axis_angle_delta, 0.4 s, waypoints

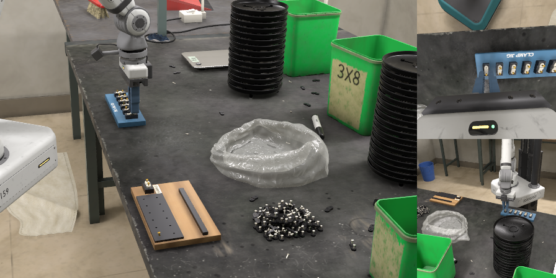R 309 323 805, 0 0 -100, -61 79 0, 9. Camera 919 -1003 1385, -27 87 -42, 95 31 3

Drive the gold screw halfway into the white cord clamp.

position: 0.0 0.0 0.0; rotation: 0.00 0.01 1.00 55.1; gripper: 1.0
